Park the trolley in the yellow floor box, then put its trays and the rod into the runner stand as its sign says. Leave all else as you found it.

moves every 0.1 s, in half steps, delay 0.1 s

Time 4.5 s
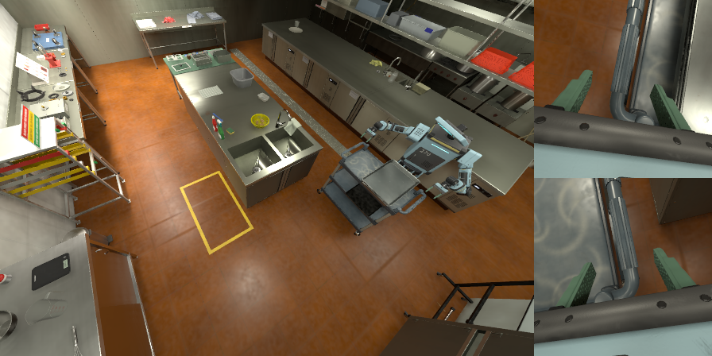C557 R834873648452582469446500584080e930853691 L954873461451582469446500584080e999864472

hold
hold
hold
R481530489 L478528489
R461560479 L460558478
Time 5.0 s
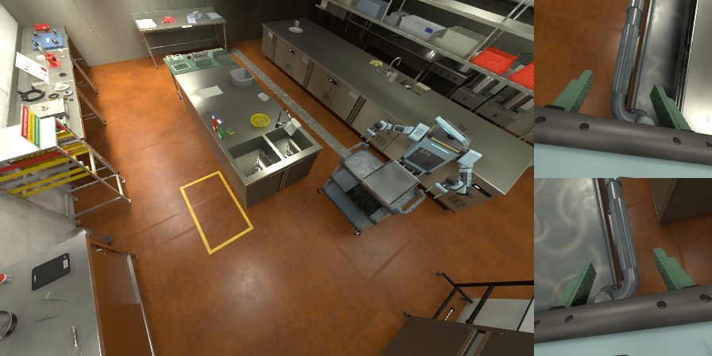C557 R834873648451582469446500584080e930853691 L954873461451582469446500584080e999864472

R458570477 L457570479501498498500
R466568482 L465566484
R483564490 L480564490
R496556495 L495558497
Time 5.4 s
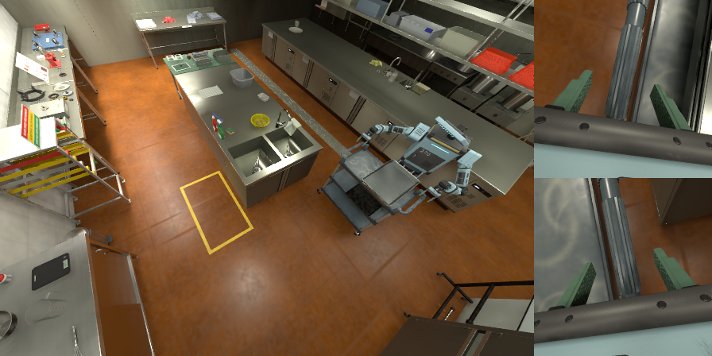C557 R826888643452582469446500584080e924856688 L945888456452582469445500584080e999868475

R501536498 L501536498
hold
hold
R500500500498500499460 L500500500500500500460
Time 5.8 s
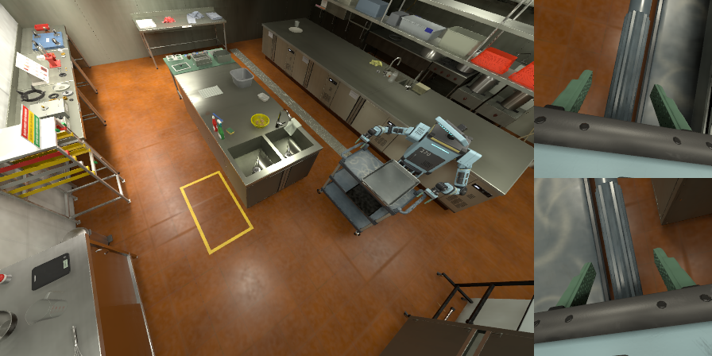C557 R826894643451582469446500584080e925858686 L945894456452582469446500584080e999871478

R500500500498500499460 L500500500500500500460
R500498500500500500460 L500500500500500500460
R500498500500500500460 L500500500500500500460
R500500500500500500460 L500500500500500500460
